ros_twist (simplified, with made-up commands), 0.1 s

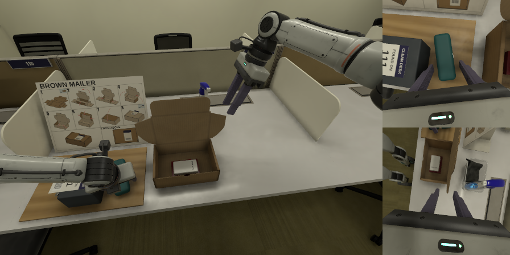R 615 -206 996, 0 31 -95, 100 0 0, 45. L 492 205 780, 39 12 -91, 27 -96 -1, 83. Base. Camera 151 -11 1368, 71 -9 -70, -13 -99 0

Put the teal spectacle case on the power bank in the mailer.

right_twist: {linear: {x: 0.000, y: 0.000, z: 0.000}, angular: {x: 0.00, y: 0.00, z: 0.00}}
right_gripper: {position: 0.045}
left_twist: {linear: {x: 0.000, y: 0.000, z: 0.000}, angular: {x: 0.00, y: 0.00, z: 0.00}}
left_gripper: {position: 0.043}
cmd_vel: {linear: {x: 0.000, y: 0.000}, angular: {z: 0.00}}
